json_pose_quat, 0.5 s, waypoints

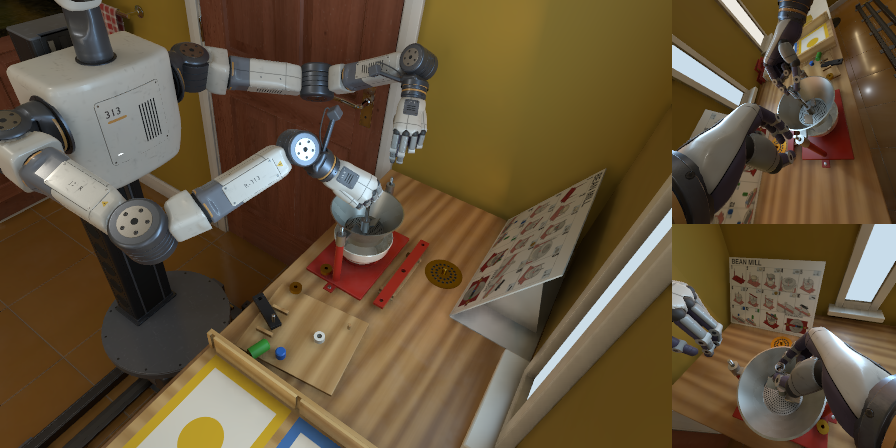R 632 213 1052, 1 61 -79, 100 -1 1, 5, tips 15 33 124, 16 60 126, 7 45 63, -10 43 56, -22 41 51. L 621 360 1071, 5 -7 -100, -41 91 -8, 17, tips 15 -31 125, 24 -62 125, 7 -63 125, -10 -40 66, -22 -39 60. Base. Camera 960 -500 1686, -36 63 -69, 83 55 8
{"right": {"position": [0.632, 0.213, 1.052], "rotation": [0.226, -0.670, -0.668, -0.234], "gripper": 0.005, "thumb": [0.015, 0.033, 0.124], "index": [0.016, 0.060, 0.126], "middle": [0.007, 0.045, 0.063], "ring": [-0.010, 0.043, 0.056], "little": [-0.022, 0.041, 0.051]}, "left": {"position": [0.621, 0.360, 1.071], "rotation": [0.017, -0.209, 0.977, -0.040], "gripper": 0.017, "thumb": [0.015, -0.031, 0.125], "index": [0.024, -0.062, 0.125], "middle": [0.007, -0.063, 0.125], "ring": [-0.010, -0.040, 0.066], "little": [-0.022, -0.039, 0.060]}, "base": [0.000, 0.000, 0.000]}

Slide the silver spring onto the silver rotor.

{"right": {"position": [0.632, 0.213, 1.005], "gripper": 0.000, "thumb": [0.016, 0.042, 0.121], "index": [0.017, 0.052, 0.123], "ring": [-0.011, 0.042, 0.057], "little": [-0.021, 0.041, 0.052]}, "left": {"little": [-0.022, -0.040, 0.059]}}
